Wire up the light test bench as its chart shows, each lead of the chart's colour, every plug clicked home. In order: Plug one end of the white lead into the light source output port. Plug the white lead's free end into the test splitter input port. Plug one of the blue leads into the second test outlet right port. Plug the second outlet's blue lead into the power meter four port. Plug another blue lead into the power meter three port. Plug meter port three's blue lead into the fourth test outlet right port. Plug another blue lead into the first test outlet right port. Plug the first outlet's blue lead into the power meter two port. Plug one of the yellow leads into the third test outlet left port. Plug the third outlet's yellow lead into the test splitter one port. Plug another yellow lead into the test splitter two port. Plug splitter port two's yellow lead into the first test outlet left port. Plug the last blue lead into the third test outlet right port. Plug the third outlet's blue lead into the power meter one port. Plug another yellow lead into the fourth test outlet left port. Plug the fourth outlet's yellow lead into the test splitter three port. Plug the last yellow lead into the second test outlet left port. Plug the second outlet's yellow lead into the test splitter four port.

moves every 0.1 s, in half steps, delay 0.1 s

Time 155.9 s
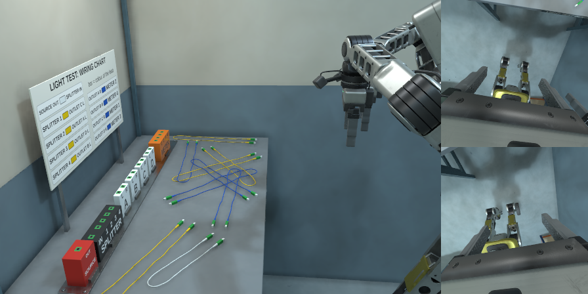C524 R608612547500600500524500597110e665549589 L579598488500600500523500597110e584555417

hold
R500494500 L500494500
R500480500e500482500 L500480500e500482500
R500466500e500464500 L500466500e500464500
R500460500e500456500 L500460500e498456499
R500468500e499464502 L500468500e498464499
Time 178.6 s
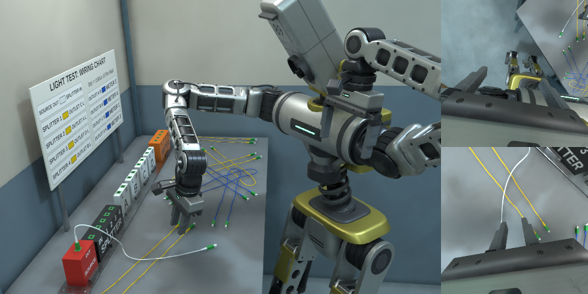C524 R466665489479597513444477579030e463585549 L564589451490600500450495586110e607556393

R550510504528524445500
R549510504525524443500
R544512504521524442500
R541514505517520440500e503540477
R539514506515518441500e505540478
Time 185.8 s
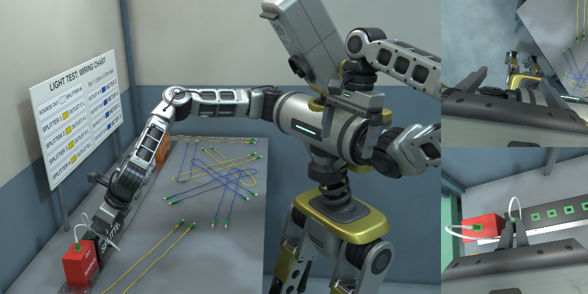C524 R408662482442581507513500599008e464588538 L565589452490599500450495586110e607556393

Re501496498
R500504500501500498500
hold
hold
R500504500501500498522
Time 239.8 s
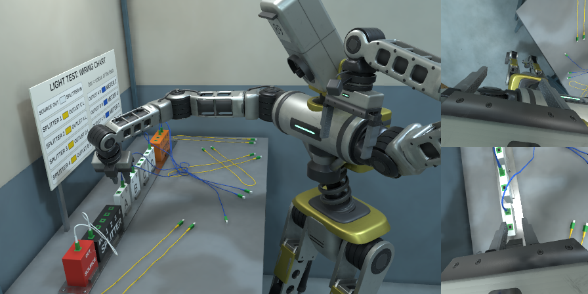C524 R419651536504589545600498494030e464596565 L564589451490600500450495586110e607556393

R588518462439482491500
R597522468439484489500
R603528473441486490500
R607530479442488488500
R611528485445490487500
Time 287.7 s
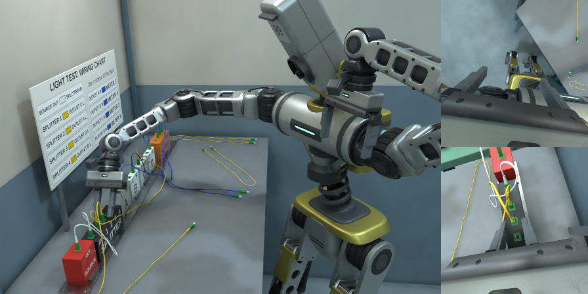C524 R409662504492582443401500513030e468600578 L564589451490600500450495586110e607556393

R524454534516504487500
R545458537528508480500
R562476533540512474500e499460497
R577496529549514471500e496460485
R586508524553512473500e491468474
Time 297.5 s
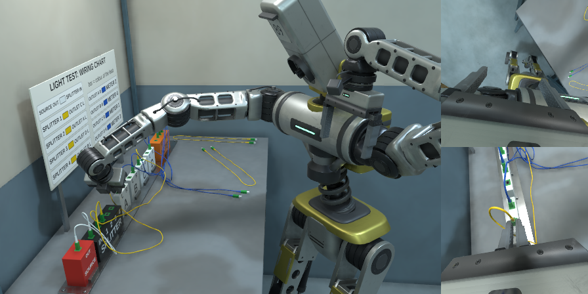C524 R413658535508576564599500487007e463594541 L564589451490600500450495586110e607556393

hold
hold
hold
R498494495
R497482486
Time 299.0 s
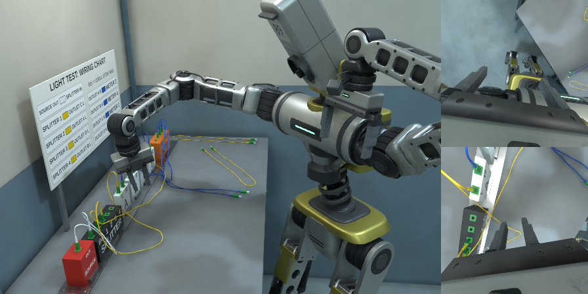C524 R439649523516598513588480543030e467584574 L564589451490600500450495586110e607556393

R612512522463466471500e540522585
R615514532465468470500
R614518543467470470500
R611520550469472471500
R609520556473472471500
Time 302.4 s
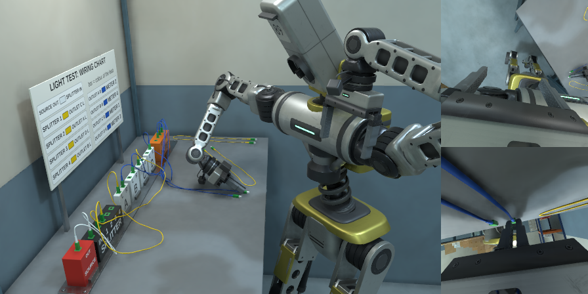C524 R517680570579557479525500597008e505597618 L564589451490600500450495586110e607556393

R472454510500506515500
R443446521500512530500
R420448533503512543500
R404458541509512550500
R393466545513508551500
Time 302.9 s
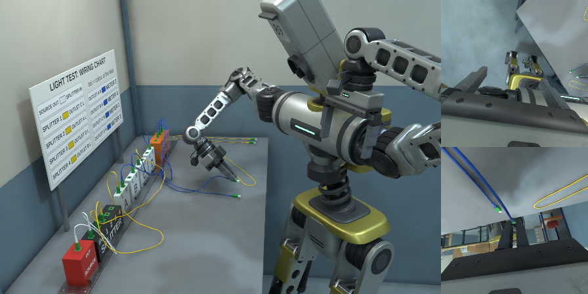C524 R506669574564572475531505595008e521593624 L564589451490600500450495586110e607556393

R389468546515506550500
R387470545516504548500
R387472545516500548500
R385472544518498549500
R386472542521498548500e487510499
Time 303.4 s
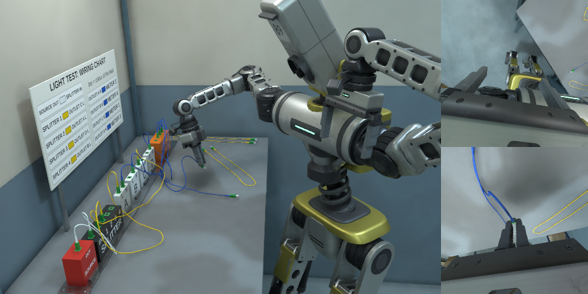C524 R476660586524596484533507594008e527592625 L564589451490600500450495586110e607556393

R386472538521496548500
R385474533520492550500
R385476529519490552500
R386478522517488551500
R394484513515486550500
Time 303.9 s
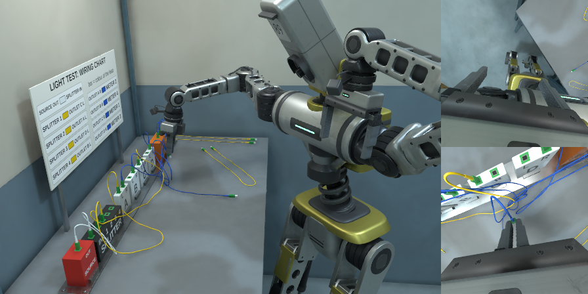C524 R446653597479598502525503597008e523593624 L564589451490600500450495586110e607556393

R407492503514486548500
R430504496510486537500e487512499
R453514493505490524500e488510497
R475516493501494513500
R490514498
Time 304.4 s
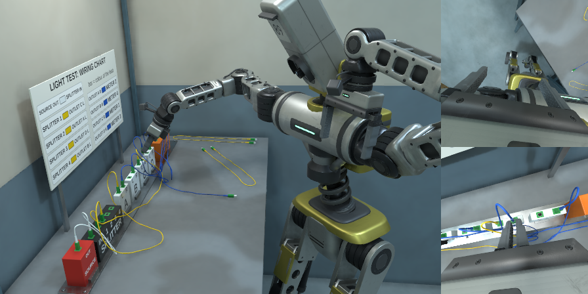C524 R424651598445583508514500599008e519595623 L564589451490600500450495586110e607556393

R498508499
hold
hold
hold
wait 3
R503504503
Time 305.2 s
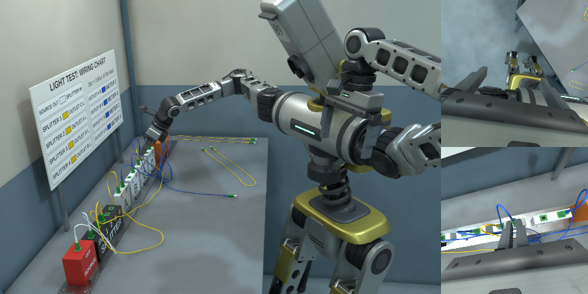C524 R422653597443582507512500599008e518594623 L564589451490600500450495586110e607556393

R505510504
R503512503
R502510501
R500512500
R501514498
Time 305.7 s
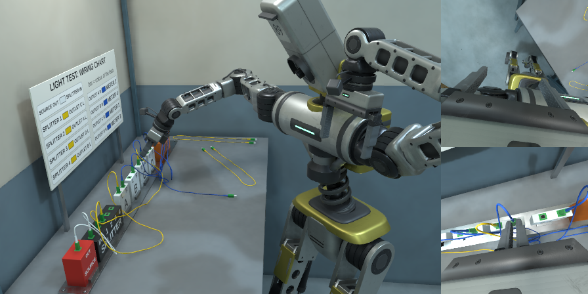C524 R423655598443582507513500599008e518594623 L564589451490600500450495586110e607556393

R500520500
R500526500
R500528500
R500526500
R500524500
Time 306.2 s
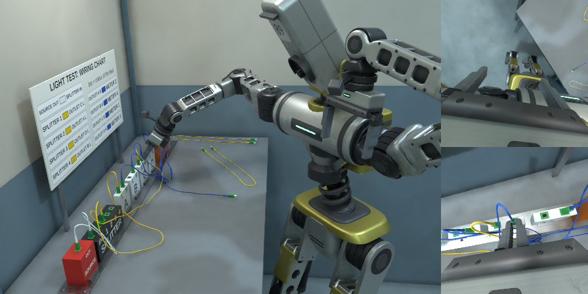C524 R423658598442581507513500599009e518594623 L565589451490599500450495586110e607556393

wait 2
R500522500
R500514500
R500506500
R500504500
hold
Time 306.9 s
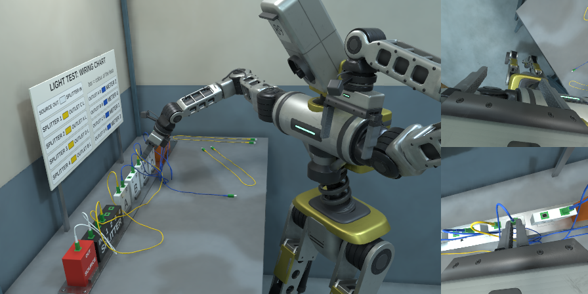C524 R423658598442581507513500599008e518594623 L564590451490600500450495586110e607556393

hold
hold
hold
R500504500501500498522
hold
hold
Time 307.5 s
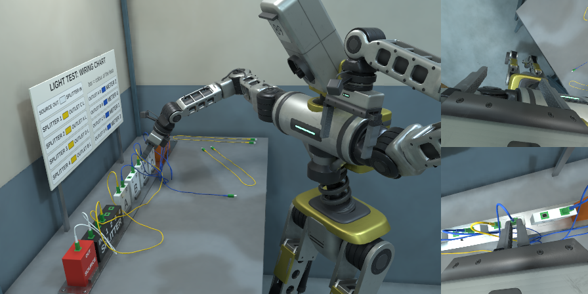C524 R423658598443582507513500599026e517594623 L564589451490600500450495586110e607556393

hold
R504492500
R513480499
R528466495500500496500
R549454487501498483500
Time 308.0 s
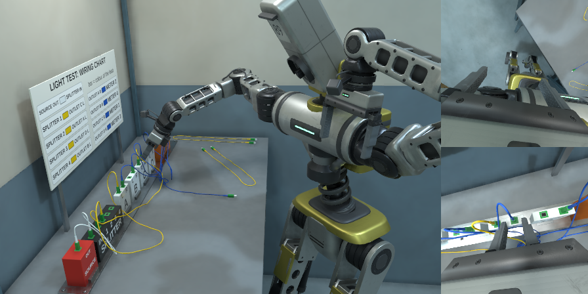C524 R424657598444582507512500599030e519594623 L564589451490600500450495586110e607556393

R568458479501498468500
R581478474498498454500e498500499
R587498470497500446500e486506498
R593510466494500443500e481500494
R597520463492502444500e482498497
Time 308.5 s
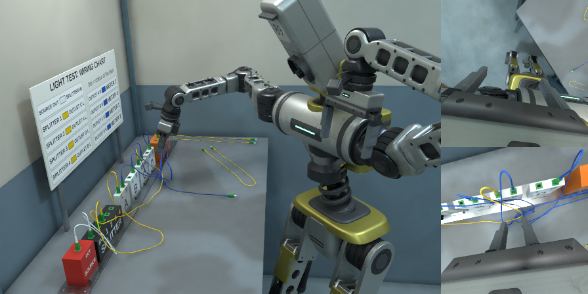C524 R442649592471596506511497599030e521593624 L564589451490600500450495586110e607556393

R599526462490502443500
R598526460490502443500
R598530460490502443500
R598534460491502446500
R599534458490502448500
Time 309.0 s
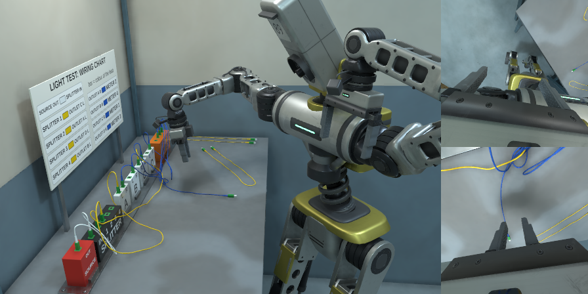C524 R468655582522598497512500599030e516593622 L564589451490600500450495586110e607555393

R598534455490502448500
R594536454491502446500
R587538455493502447500
R579536458495502450500
R563534464498502460500
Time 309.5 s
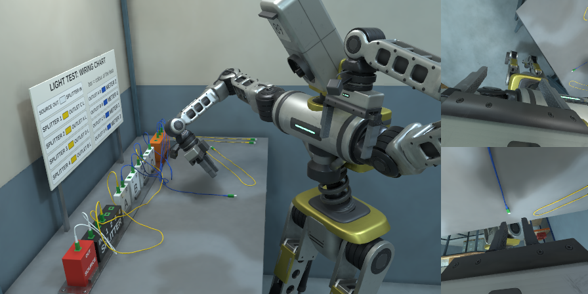C524 R494665570565575489514502599030e507593619 L564589451490600500450495586110e607555393

R546532474499502471500
R529526484499502482500
R514518493
R503510497
R500504500
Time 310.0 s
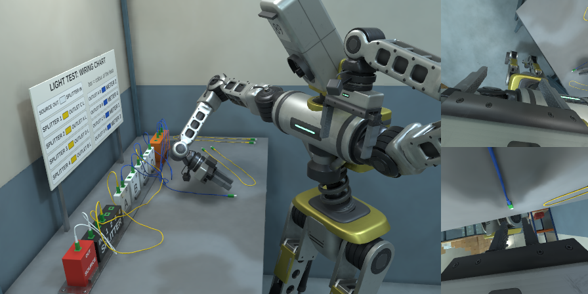C524 R505672564581557487516500599030e498597614 L564589451490600500450495586110e607555393

hold
hold
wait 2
R498516499500500500492
R498532499
R500536500500502500500
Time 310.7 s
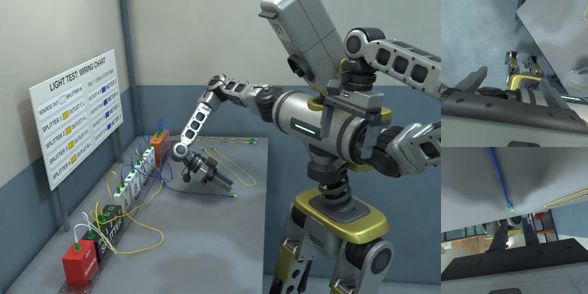C524 R505674564581558487516500599023e497598614 L564589451490600500450495586110e607555393

R500530500
R500520500500500500500
R500510500500500500478
hold
hold
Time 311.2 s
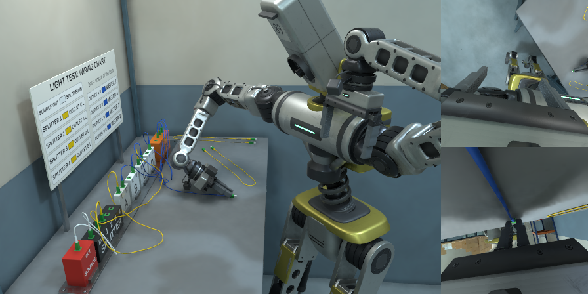C524 R505681564581557487516500599009e494600611 L564589451490600500450495586110e607555393

hold
R500498500
R500486500
R496468505499500502500
R481450529497500512500
R464440558495502522500e574466545
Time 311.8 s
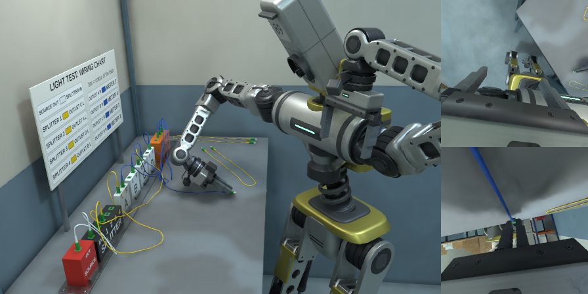C524 R504677564580558486517500599008e496599613 L564589451490600500450495586110e607555393

R451442583495502531500e591470546
R443450597497502538500e594478539
R436456603500504541500e588478527
R435460605503504543500e571484518
R433462604508504543500e558492512
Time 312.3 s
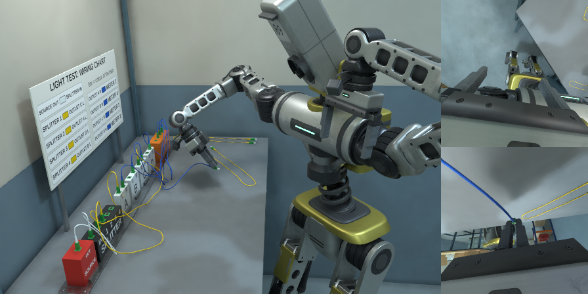C524 R489662589556581482518509598008e518591623 L564590451490600500450495586110e607556393

R428462600509504545500
R427468599509504545500
R423468597511502546500
R420470594512502547500
R416472588512502547500e513510501
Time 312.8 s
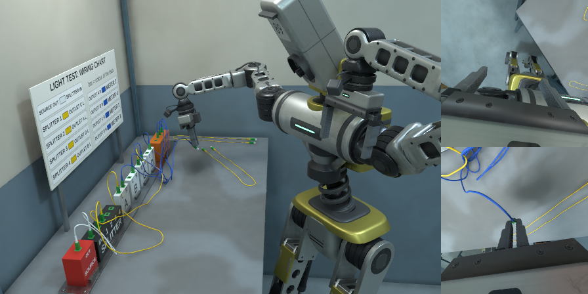C524 R472653613522597487518509598008e531589625 L564589451490600500450495586110e607555393

R411478584513502549500e508516501
R407482579515502552500e504520502
R405488574515500552500
R404494565515500552500
R405504553515498552500
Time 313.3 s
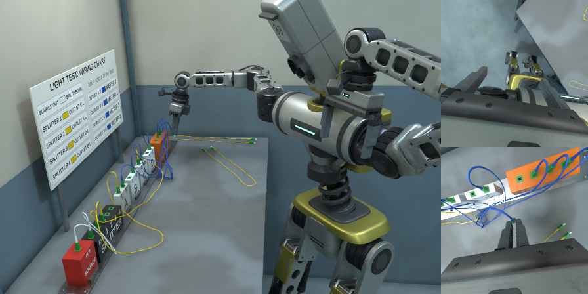C524 R449648635478597499516505599008e533593625 L564589451490600500450495586110e607556393

R413512541512496547500
R432520527511496535500
R452522516508498523500
R472520505503498512500
R487514499
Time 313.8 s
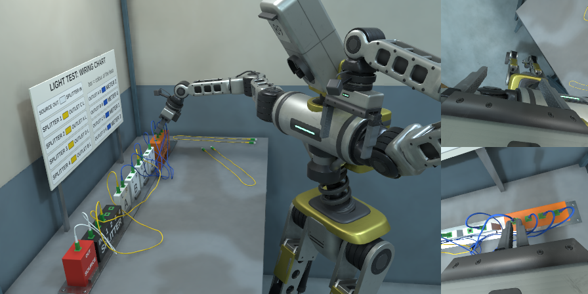C524 R429651646444583507513500599008e530598625 L564589451490600500450495586110e607556393

R496508498
hold
hold
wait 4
R503508499
R506514501
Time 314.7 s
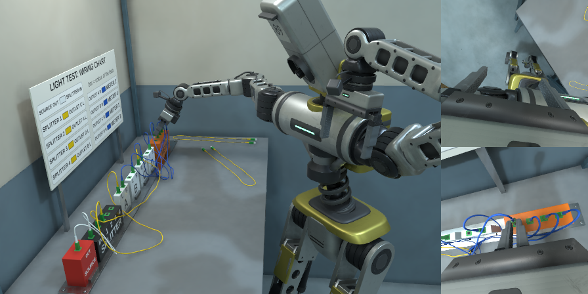C524 R428653646443582507512500599008e529598625 L564589451490600500450495586110e607556393

R506514502
R502510501
R500510500
R498514499
R500520500
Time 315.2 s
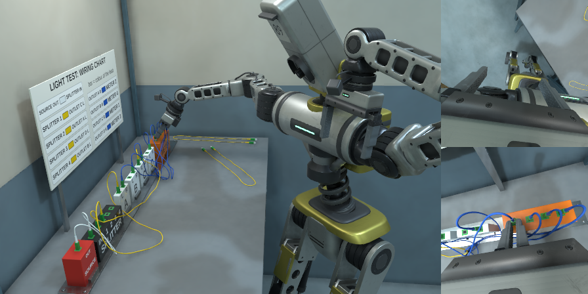C524 R429656646443582507512500599008e529599625 L564589451490600500450495586110e607556393

R500526500
R500530500
R500532500e496512498
R500532500
hold
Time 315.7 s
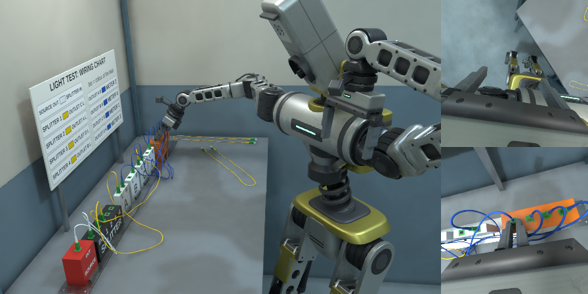C524 R429658646441580508513500599009e530600625 L565590451490599500450495586110e607556393

hold
R500522500
R500514500
R500506500
R500504500
hold
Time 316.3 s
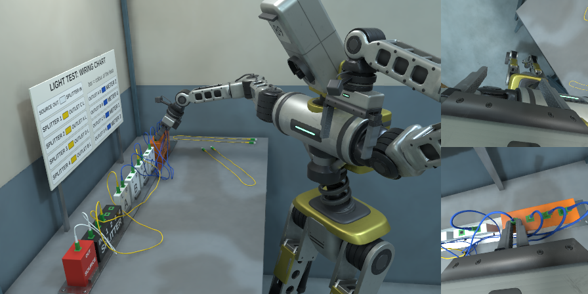C524 R429658646442581507512500599008e530600625 L564590451490600500450495586110e607556393

hold
hold
hold
R500504500501500498522
hold
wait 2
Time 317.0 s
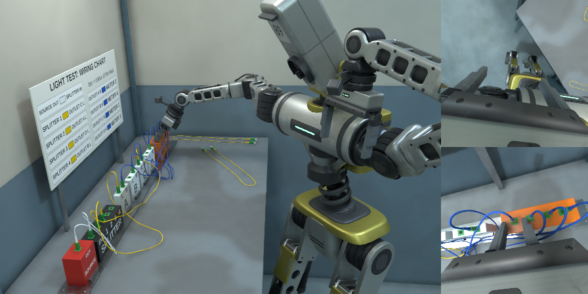C524 R429659646443582508512499599030e529600625 L564589451490600500450495586110e607556393

R505492498
R513482499
R527466499503494497500
R542446499511482494500
R554446502523466486500
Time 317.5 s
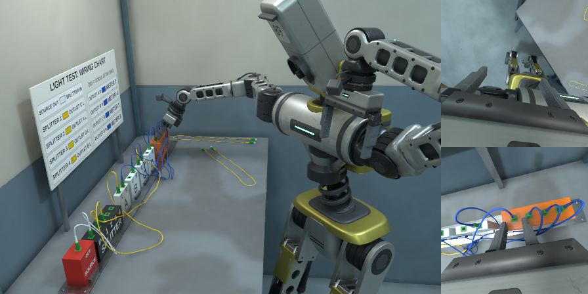C524 R432655646444582507511498599030e532599625 L564589451490600500450495586110e607556393

R560462508534452476500
R561480515541446470500
R562494523545446467500
R562504527550448465500
R562514533552452466500
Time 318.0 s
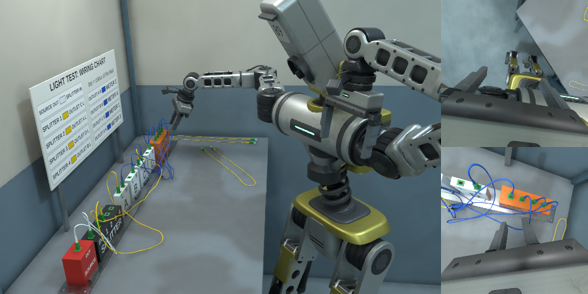C524 R448646648459590514466470589030e541592625 L564589451490600500450495586110e607556393

R560524537551452468500
R558534538551452468500e521478496
R553540538551452468500
R549544537550452469500
R546546535549450471500
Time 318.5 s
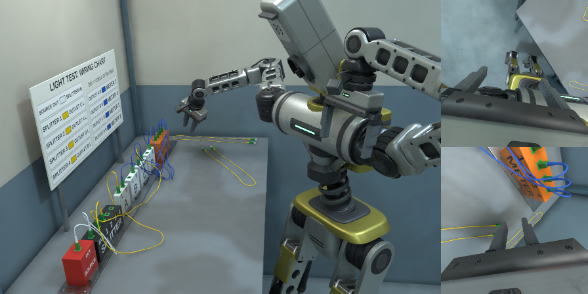C524 R464653658474587543422455544030e546585624 L564589451490600500450495586110e607556393

R539544530548448471500e508490497
R533542525546448470500e503498499
R526540520546448470500e497502501
R520536515542448473500e499508502
R516532509539452475500
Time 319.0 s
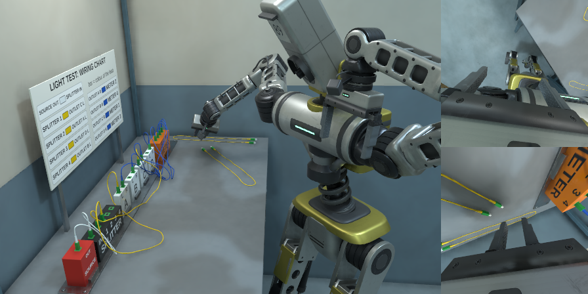C524 R474664666470570565405474484030e547582624 L564589451490600500450495586110e607556393

R512528507533462479500
R508524506524472484500
R505520504515482491500
R502514501508490497500
R500508500
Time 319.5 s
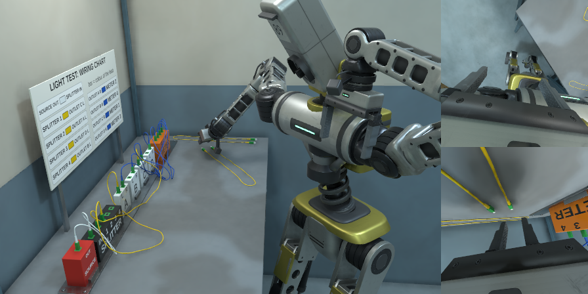C524 R477672668459558570413499450030e547586624 L564589451490600500450495586110e607556393

hold
hold
hold
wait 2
R498504506493504495500
R498510510488506493492
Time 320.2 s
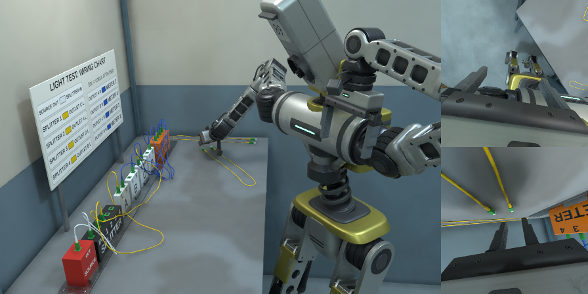C524 R477673668458557570414500449030e547587624 L564589451490600500450495586110e607556393

R497520507490506493500
R498530504493504495500
R499530502e492522503
R499524502e499518502
R502514501
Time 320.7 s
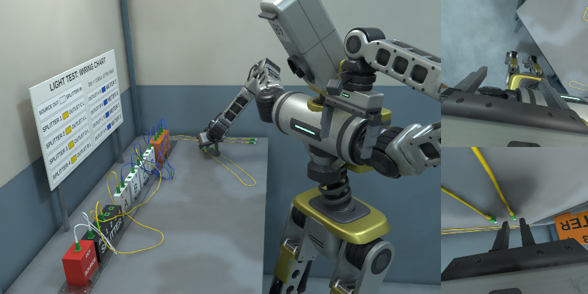C524 R476679669464564567412500452022e541587625 L564589451490600500450495586110e607556393

R500508500500500500478
hold
hold
hold
R500498500
R500486500
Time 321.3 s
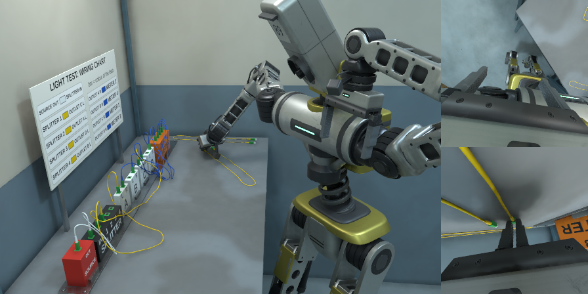C524 R476681669464564567412500452007e541589625 L564589451490600500450495586110e607556393

R501470498500496500500
R503458488496478500500
R506452476491458500500
R505454469489444500500
R502460464488438497500
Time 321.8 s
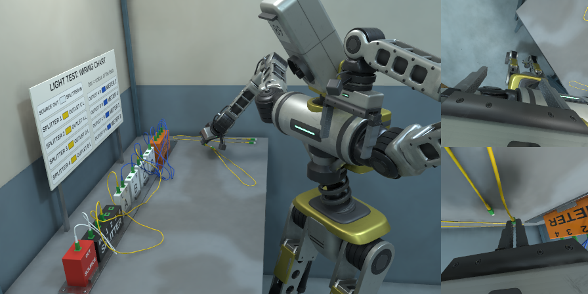C524 R477671666451567556424498435007e547581623 L564589451490600500450495586110e607556393

R501466463487436494500
R499466462488436493500
R497464457488436488500
R496462453489436484500
R491460446491434481500e467462495
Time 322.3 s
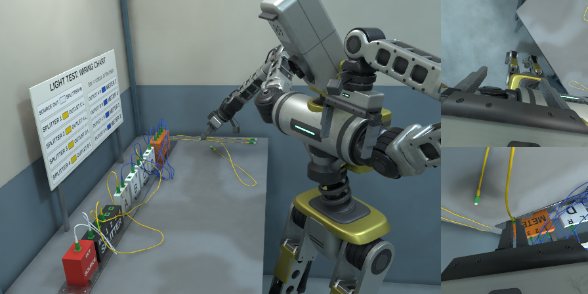C524 R477661655436576513472493404007e556572619 L564589451490600500450495586110e607556393

R486458442494432480500e454460495
R479456437497432477500e444460493
R477452433500434474500
R469452430506436470500
R463452429511438470500
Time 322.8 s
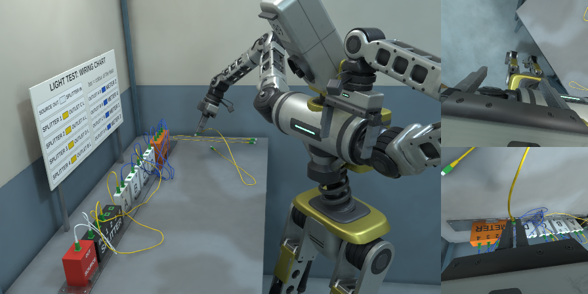C524 R473650641455587479526491404007e544561617 L564589451490600500450495586110e607556393

R455456433516440472500
R448460434521442472500
R440464437527446473500
R431468442531450474500
R426478449536454478500
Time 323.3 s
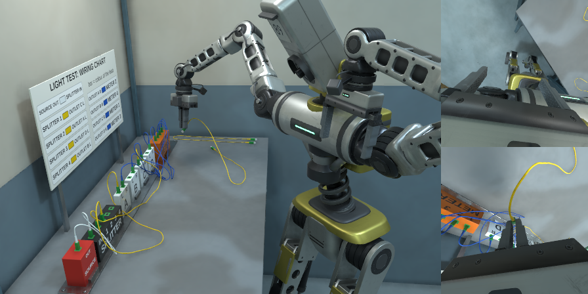C524 R458638622497599484574492433007e522551609 L564589451490600500450495586110e607556393

R423488456538456482500
R422500464542460483500e400500433
R421510472546462485500
R423524482549466488500
R430538491550468489500e412532427
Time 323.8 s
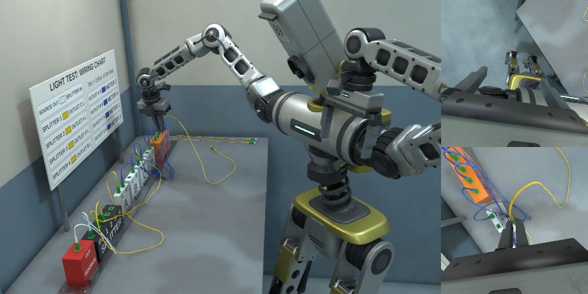C524 R437637612514596525593497463007e496550593 L564589451490600500450495586110e607556393

R441548501547470492500e425544441
R451552507542472494500e440550457
R466550509532478496500e455546468
R479542508520486498500e469538482
R489528504511494500500e486526498
